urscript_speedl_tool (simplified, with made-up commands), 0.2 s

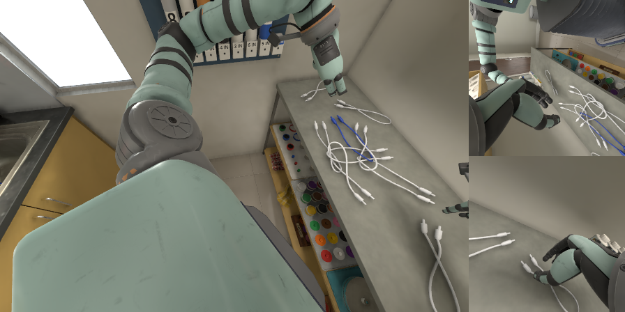R 598 461 91, 5 99 14, 95 -1 -31, 13, tips 12 21 104, 13 57 105, 5 37 63. L 223 232 338, 59 75 31, -22 -23 95, 25, tips 12 -21 105, 18 -58 106, 3 -58 105. Base. Head 54 57. Camera 1476, -2 85 52, 100 2 0

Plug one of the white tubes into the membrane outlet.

right: speedl(in_tool([-0.030, 0.135, 0.184, -0.06, 0.05, 0.43]), a=5)
right: rq_move(213)
right: set_thumb([0.000, 0.000, 0.000])
right: set_index([0.000, 0.000, 0.000])
right: set_middle([0.000, 0.000, 0.000])
left: speedl(in_tool([-0.009, -0.092, 0.092, 0.20, -0.27, 0.90]), a=5)
left: rq_move(176)
left: set_thumb([0.000, 0.000, 0.000])
left: set_index([0.000, 0.000, 0.000])
left: set_middle([0.000, 0.000, 0.000])
set_base([0.000, 0.000, 0.00])
set_head([0.00, 0.00])
